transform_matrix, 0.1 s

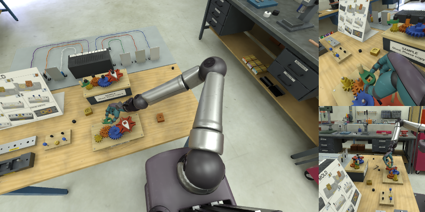R 418 355 119, -40 58 -71, 83 56 0, 17, tips 15 24 124, 15 68 125, 6 45 63, -10 43 56, -22 42 51. Base. Camera 11 142 836, 53 -9 -85, -17 -99 0
matrix: -0.401 0.827 -0.395 0.418 0.587 0.563 0.582 0.355 0.704 0.002 -0.710 0.119; gripper: 0.017; thumb: 0.015 0.024 0.124; index: 0.015 0.068 0.125; middle: 0.006 0.045 0.063; ring: -0.010 0.043 0.056; little: -0.022 0.042 0.051
base: 0.000 0.000 0.000

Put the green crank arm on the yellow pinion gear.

matrix: -0.518 0.685 -0.513 0.397 0.487 0.728 0.482 0.385 0.704 0.000 -0.710 0.119; gripper: 0.002; thumb: 0.016 0.039 0.120; index: 0.017 0.055 0.122; ring: -0.010 0.042 0.056; little: -0.021 0.041 0.052
